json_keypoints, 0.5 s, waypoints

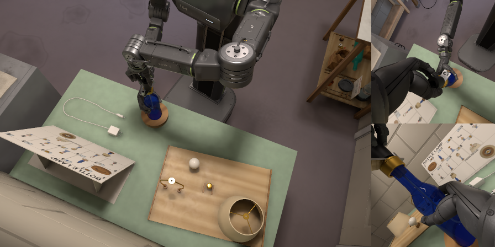R 435 -1 133, 24 97 -3, 97 -24 0, 46, tips 14 8 105, 18 67 105, 4 67 105, -10 69 102, -23 77 91. L 430 -20 293, 7 44 -90, 16 88 44, 28, tips 13 -19 104, 20 -59 105, 5 -61 105, -8 -35 47, -18 -35 42. Base. Camera 789 371 1126, -33 -20 -92, -56 83 2
{"right": {"points": [406.1, -117.8, 136.5, 402.5, 6.5, 132.4, 466.8, -9.2, 132.7], "thumb": [13.9, 7.9, 104.9], "index": [18.3, 66.6, 105.3], "middle": [4.3, 66.8, 105.2], "ring": [-10.4, 68.6, 102.2], "little": [-23.0, 77.2, 90.9]}, "left": {"points": [421.5, -72.5, 400.5, 434.2, 1.4, 303.7, 426.5, -41.2, 282.3], "thumb": [13.3, -19.3, 104.3], "index": [19.9, -59.3, 105.2], "middle": [4.6, -61.1, 104.9], "ring": [-8.0, -35.5, 47.2], "little": [-18.2, -35.0, 42.4]}, "base": [0.0, 0.0, 0.000]}

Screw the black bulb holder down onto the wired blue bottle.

{"right": {"points": [406.1, -118.4, 136.2, 409.5, 4.2, 132.3, 459.5, -8.0, 132.6], "thumb": [13.8, 36.7, 100.9], "index": [17.6, 50.6, 103.3], "middle": [3.3, 55.8, 102.2], "ring": [-10.4, 61.5, 100.6], "little": [-22.0, 77.2, 90.9]}, "left": {"points": [379.9, -27.0, 400.9, 445.5, -17.8, 299.4, 415.4, -20.3, 285.2], "thumb": [11.3, -31.2, 101.3], "index": [19.2, -53.4, 104.0], "middle": [4.7, -54.5, 103.0], "ring": [-9.0, -36.5, 47.2], "little": [-17.7, -34.4, 42.9]}}
